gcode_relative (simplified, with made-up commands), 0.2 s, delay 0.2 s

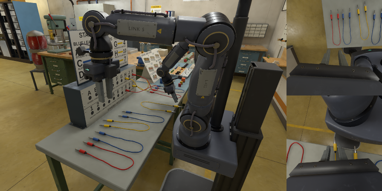R 233 -171 58, -44 -12 -89, -24 97 -1, 25. L 342 420 312, 0 1 -100, -15 -99 -1, 26. Base. Camera 19 797 544, 39 -81 -43, -90 -44 1

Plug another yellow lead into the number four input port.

T1 G91 G1 X-1.4 Y0.5 Z-11.2 A0.6 B-0.2 C-1.0 S25.5
